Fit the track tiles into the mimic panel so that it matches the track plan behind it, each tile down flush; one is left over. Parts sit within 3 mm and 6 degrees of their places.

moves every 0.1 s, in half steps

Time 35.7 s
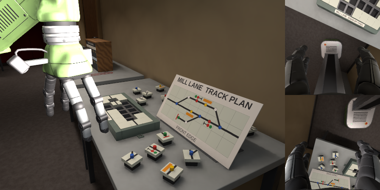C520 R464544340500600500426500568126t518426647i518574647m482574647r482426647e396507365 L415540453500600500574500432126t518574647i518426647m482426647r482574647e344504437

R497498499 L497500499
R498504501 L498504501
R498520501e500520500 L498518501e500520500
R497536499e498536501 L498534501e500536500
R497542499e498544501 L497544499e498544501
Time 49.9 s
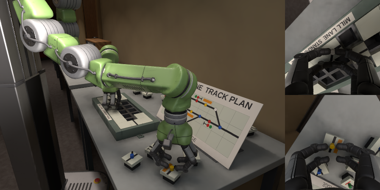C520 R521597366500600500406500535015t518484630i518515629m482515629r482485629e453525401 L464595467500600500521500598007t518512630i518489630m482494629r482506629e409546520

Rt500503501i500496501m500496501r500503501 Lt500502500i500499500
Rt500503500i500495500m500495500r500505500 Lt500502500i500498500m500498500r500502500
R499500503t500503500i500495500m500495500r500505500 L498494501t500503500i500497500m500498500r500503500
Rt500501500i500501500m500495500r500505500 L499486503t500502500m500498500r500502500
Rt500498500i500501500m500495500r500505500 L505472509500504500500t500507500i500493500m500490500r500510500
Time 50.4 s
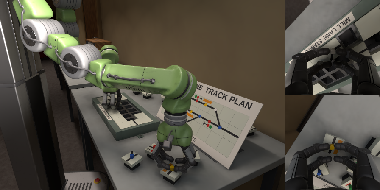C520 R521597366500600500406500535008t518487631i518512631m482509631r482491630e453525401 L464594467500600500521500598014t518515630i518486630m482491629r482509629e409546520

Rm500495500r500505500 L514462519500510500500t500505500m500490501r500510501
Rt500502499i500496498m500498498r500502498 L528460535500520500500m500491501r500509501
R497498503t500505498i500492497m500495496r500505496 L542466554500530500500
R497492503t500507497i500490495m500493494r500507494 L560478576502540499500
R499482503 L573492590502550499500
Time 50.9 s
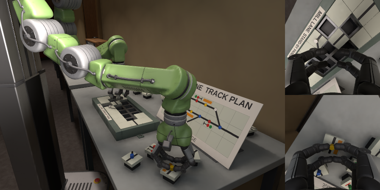C520 R521597366500600500406500535007t518488630i518511630m482506629r482494629e453525401 L474585479500600499543501590024t518520630i518480630m482480630r482519630e411543519

R499466509500504500500t500507497i500490495m500492496r500507496 L579498597501554497500
R495454523500512500500 L578500599501554497500
R487446544500524500500t500506497 L578500601501554497500
R481444567500536500500 L576500600501554497500
R476456589500548500500 L566498590501548497500
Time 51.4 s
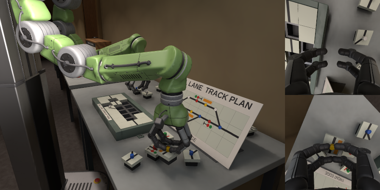C520 R519585375501600500414501551006t518488630i518511630m482506629r482494629e448526406 L496585505500600499582501557025t518520630i518480630m482480630r482519630e422539520

R473474607501558502500 L558498578502542499500
R469488615503564501500 L547504561502534499500
R467496613503566501500 L533510544501524497500
R464500612501566502500 L519512527501514497500
R464500612501564502500 L509510514501508497500
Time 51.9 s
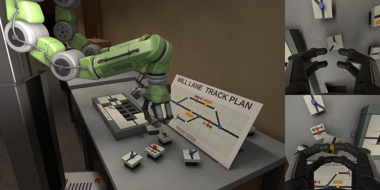C520 R511581405501600499457501590006t518488630i518511630m482506629r482494629e435532419 L507587521499600499595501533025t518520630i518480630m482480630r482519630e431537522

R464500612503564501500
R464502612503564501500 L498500501
R462502611503566501500 L498500501
R460502611502566499500
R458500612502566499500
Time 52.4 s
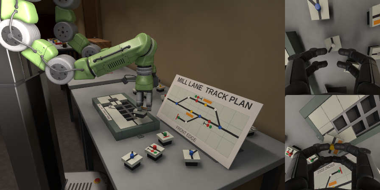C520 R501582435501600499517501599006t518488630i518511630m482506629r482494629e426537426 L508588521500600500595500531025t518520630i518480630m482480630r482519630e431537522

R459500609503564501500
R463500602503558501500
R466502586503550501500
R471512568503538501500
R480520548503528501500
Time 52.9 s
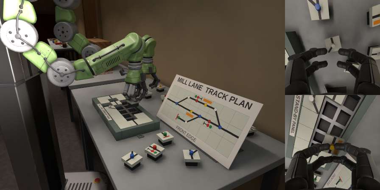C520 R492583460500600499562500578006t518488630i518511630m482506629r482494629e423541431 L508588521500600500595500531025t518520630i518480630m482480630r482519630e431537522

R486522530502518499500
R492518515502508499500
R495510506
R499502503500502500500
hold
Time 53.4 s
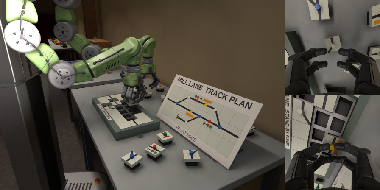C520 R490587465500600500569500572006t518488630i518511630m482506629r482494629e423543431 L508588521500600500595500531025t518520630i518480630m482480630r482519630e431537522

R497498499
hold
hold
R499500498 L499498498
R499500496
hold
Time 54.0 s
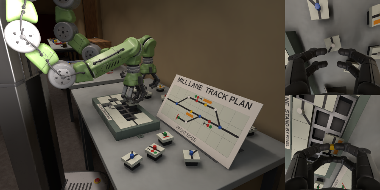C520 R490587464500600500569500572006t518488630i518511630m482506629r482494629e423543431 L508588521500600500595500531025t518520630i518480630m482480630r482519630e431537522

L497498499
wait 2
R498508501500498500500 L499520503
R497518503 L501542504t500497500i500502500m500502500r500498500
R497522503 L501540502t500498500
R498522501 L500528500t500496499i500505498m500505498r500495498
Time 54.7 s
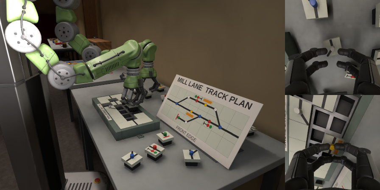C520 R490590465500600500569500573006t518488630i518511630m482506629r482494629e422544431 L508595522500600500595500531021t518518630i518481630m482481630r482518630e431539523

R497522499 L497518499t500496500i500504500m500504500r500496500
R497520499t500504498i500492496m500495497r500506497 L497510499i500504501m500504501r500496501
R497514499t500502499i500497499m500498499r500502499 L498504501t500497501i500503501m500503501r500497501
R497510499t500499500i500501500m500501500r500499500 Lt500497501i500504501m500504501r500496501
Rt500499500 Li500504501m500505500r500495500
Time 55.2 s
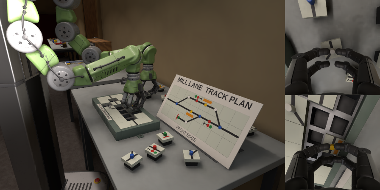C520 R490595465500600500569500573008t518488631i518511631m482506630r482493630e422545431 L508597522500600500595500531011t518513630i518486630m482487631r482513631e431540523

Rt500498500i500502500m500502500r500498500 Lt500497500i500504500m500505500r500495500
R497494499t500497500i500503500m500502500r500498500 Lt500502500i500499500m500505500r500495500
R499486498 Lm500505500r500495500
R506474492500494500500t500493500i500507500m500510500r500490500 Lt500501500i500501500m500501499r500499499
R513462481500488500500t500495500m500511501r500489501 L497500499t500497499i500505498m500503497r500497497
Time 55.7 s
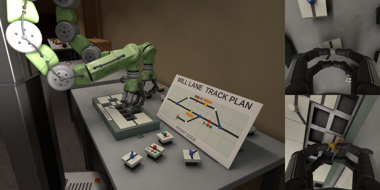C520 R490592464500600500567500574016t518483631i518515631m482510630r482489630e422544431 L508597522500600500595500531010t518514630i518487630m482493631r482507631e431540523

R524460463500476500500t500497500 L497494499t500494498i500508497m500506495r500494495
R536464442500462500500 L497484499t500494497i500510496m500508495r500492495
R552478419500448500500m500502500 L497468490m500507496
R563492400500436500500 L494454475t500494497m500507496
R565498393499430498500 L487446454500502500500
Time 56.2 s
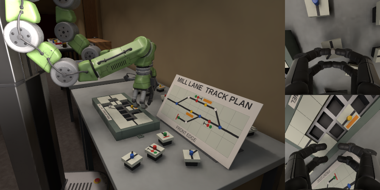C520 R502585446499600501533499595024t518480631i518520631m482520631r482481630e429540429 L508591519501600500595500531007t518512630i518489630m482494629r482506629e431538522

R565498393499430498500 L482446430501504502500i500509495
R565500393497430499500e553470477 L475458403501506502500e503492489
R564498396497430499500e531482486 L473474383500508500500e497490471
R561498395499430498500 L471488375500508500500
R561498395499432498500 L469498376498508501500
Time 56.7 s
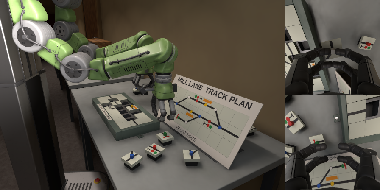C520 R520585417499600501467499594024t518480631i518520631m482520631r482480630e444533421 L502582492501600501597499526007t518512630i518489630m482494629r482506629e429536515

R561498395497430499500e563458459 L469500376498508501500e505504482
R557498396497432499500 L470500377498508501500
R549498405499438496500 L473498387499506503500
R541498418499446496500 L477500402498506501500
R533502437497458497500 L481510426
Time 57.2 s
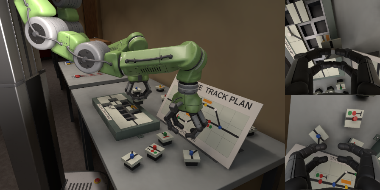C520 R535586389499600501419499559024t518480631i518520631m482520631r482480630e461522410 L494582460500600501598500519007t518512630i518489630m482494629r482506629e432535504

R522508457497470499500 L486518450498504501500
R514510477499480498500 L491520471
R507508489499490498500 L493518485
R501504496 L496510495
hold
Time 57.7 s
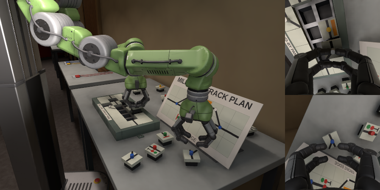C520 R539588382500600501411500545024t518480631i518520631m482520631r482480630e466518406 L492587452500600500599500517007t518512630i518489630m482494629r482506629e433535500

hold
hold
hold
hold
R497498505 L499498504
R498496507
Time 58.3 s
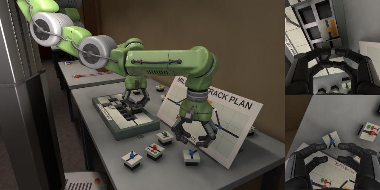C520 R539588382500600500411500545024t518480631i518520631m482520631r482480630e465519406 L493587452500600500599500517007t518512630i518489630m482494629r482506629e433535501

hold
hold
hold
R498520501 L499508503500498500500
R500538500t500503500i500497500m500497500r500503500 L501518502500496500500
R499538503t500502499i500497499m500497499r500503499 L500522500
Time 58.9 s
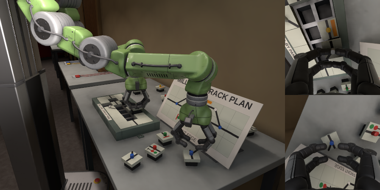C520 R539593383500600501411499545023t518481631i518520631m482519631r482481631e466519406 L493589452500600500598500519007t518512630i518489630m482494629r482506629e433536501

R499526503t500504498i500494497m500494497r500506497 L498522501
R499518503499498498500t500504500i500496500m500496500r500504500 L499522503499500498500
R498508501i500496501m500496501r500504501 L497520503t500496498i500507496m500506497r500494497
Ri500497502m500497502r500503502 L497514503t500499499i500503499m500502499r500498499
Rt500503501i500496501m500496501r500504501 L499510503t500501500i500499500m500499500r500501500
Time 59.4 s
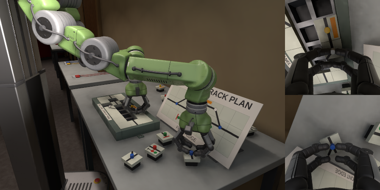C520 R539597383500600500411500545012t518486630i518514630m482513630r482487630e466520405 L493595452500600500598500519007t518512630i518489630m482494629r482506629e433537501

Rt500504500i500495500m500495500r500505500 Lt500501500
R499500503t500504500i500495500m500495500r500505500 Lt500502500i500498500m500498500r500502500
Rt500499500i500500499m500495500r500505500 L499494503t500502500i500497500m500498500r500502500
Rm500495500r500505500 L499486503i500498500
Rt500502498i500496498m500498498r500502498 L503472510t500507500i500493500m500490500r500510500
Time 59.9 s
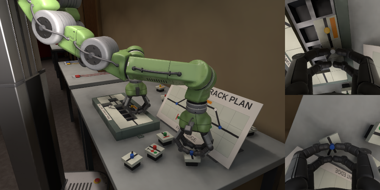C520 R539597383500600500411500545009t518487631i518512630m482507631r482493631e467520405 L493594452500600500598500519013t518515630i518486630m482491629r482509629e433537501

Rt500505498i500492497m500495496r500505496 L510462518500502500500t500505500m500490501r500511501
R496492501t500507497i500489495m500492494r500507494 L524460535500506500500m500491501
R497482503m500493495 L536464554500508500500
R493466511t500507497i500490495m500493496r500508496 L548476577500510500500
R485452519498496501500 L557490595500512500500
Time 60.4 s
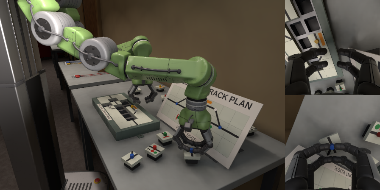C520 R539594383501600500411500545006t518488630i518511630m482506629r482494629e465520406 L501585464500600500599500513024t518520630i518480630m482481630r482519630e436535505

R468446537498492501500 L561498600500514500500
R454444554500488500500 L561500600502514499500
R435456573501482502500 L564498597502514499500
R423472589501478502500 L567498592502514499500
R419488595501478502500 L565498578501512497500
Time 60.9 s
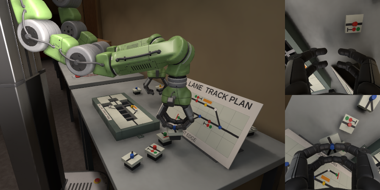C520 R525582399501600499405501532006t518489631i518511631m482506630r482494630e449527416 L519585491499600500600501500024t518520630i518480630m482481630r482519630e446531512

R417498596501478502500 L558498563501510497500
R417502596501478502500 L547504548499508498500
R419502595501478502500 L534510533499506498500
R417500596501478502500 L521510519
R418500593503478503500 L511508509
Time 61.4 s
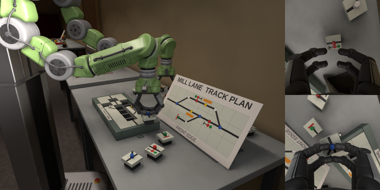C520 R503582425501600499401501512006t518489631i518511631m482506630r482494630e426533424 L531587503500600499600500493024t518520630i518480630m482481630r482519630e455528515

R425502582501480502500e440498509 L503504503502500499500e504502501
R435504573501482502500
R449512556503486501500
R464520539503490501500
R477522526501494502500
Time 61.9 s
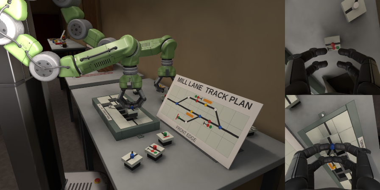C520 R487584443501600500400501497006t518489631i518511631m482506630r482494630e413534425 L532588503500600500600500493024t518520630i518480630m482481630r482519630e456528515

R488520514501496502500
R494510506
hold
hold
hold
hold
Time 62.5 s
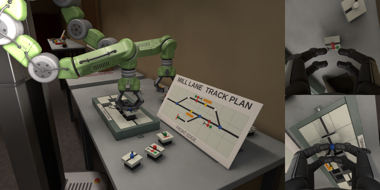C520 R486587445500600500400500496006t518489631i518511631m482506630r482494630e412535425 L532588503500600500600500493024t518520630i518480630m482481630r482519630e456528515

R500500500
R499500498 L497500499
hold
L497498499
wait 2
R498508501500496500500 L497520505
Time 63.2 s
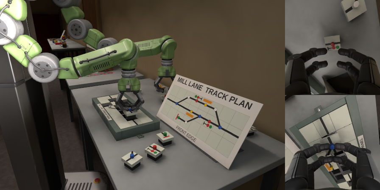C520 R486587445500600500400500496006t518489631i518511631m482506630r482494630e412535425 L532588503500600500600500493024t518520630i518480630m482481630r482519630e456528515

R498518501499492498500 L499542509t500497500i500502500m500502500r500498500
R498522501 L498540507
R498522501 L499528503499500498500t500495499i500505498m500505498r500495498
R498522501 L498520501t500496500i500504500m500504500r500496500
R500520500t500505498i500492496m500494497r500506497 L498512501i500504501m500504501r500496501
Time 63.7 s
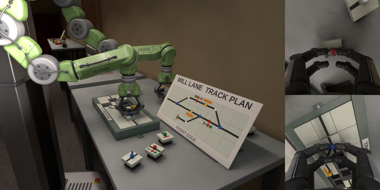C520 R486593445500600500400500492006t518489631i518511631m482506630r482494630e411536425 L532597504500600500600500493015t518515630i518484629m482484629r482515629e455530515

R498516501t500502499i500497499m500498499r500502499 Lt500498501i500503501m500503501r500497501
R497510499t500499500i500501500m500501500r500499500 Lt500498501i500504501m500504501r500496501
Rt500499500 Lt500497501i500504501m500505500r500495500
Rt500498500i500502500m500502500r500498500 Lt500497500i500504500m500505500r500495500
R498496501t500497500i500503500m500502500r500498500 Lt500502500i500499500m500505500r500495500
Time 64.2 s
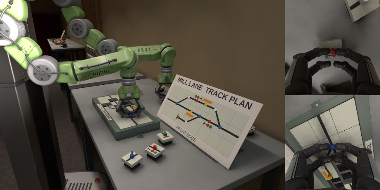C520 R486595445501600500400501492009t518487631i518513631m482508630r482493630e411537425 L532597504501600500600499493008t518512631i518487631m482490631r482510631e455530515

R499486498 Lm500505500r500495500
R503472491500498500500t500493500i500507500m500510500r500490500 Lt500499500i500502500m500501499r500499499
R506462479m500511500r500489500 Lt500496499i500505498m500503497r500497497
R516462457500494500500t500496500 L496494501t500494498i500509497m500506495r500493495
R528464435500490500500 L496484499t500494497i500510495m500508495r500492495
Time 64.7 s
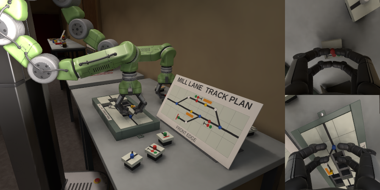C520 R488588439501600500401501490024t518480631i518520631m482518630r482482630e412535425 L532597504500600500600500493007t518512630i518488630m482494629r482506629e455530515

R536478409500488500500 L495468497500494500500t500494497i500510495
R544492387500486500500t500501500 L489456493500488500500m500508496
R545498379498486501500 L478446484500476500500
R545498379497486499500 L467444477500460500500
R543498390497486499500 L455458470500444500500
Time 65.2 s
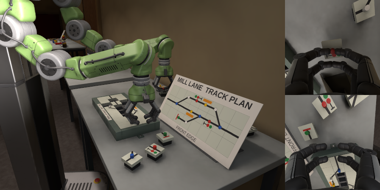C520 R500585410500600501403500477024t518480631i518520631m482520630r482481630e424532421 L528585501501600500599499512007t518511630i518489630m482494629r482506629e451530515

R537500404497488499500 L445474467499434503500
R528504428497490499500 L443488466499428503500
R520508450497492499500 L444496468501426502500
R511512469 L440500469501428502500
R506510486 L440500471499428503500
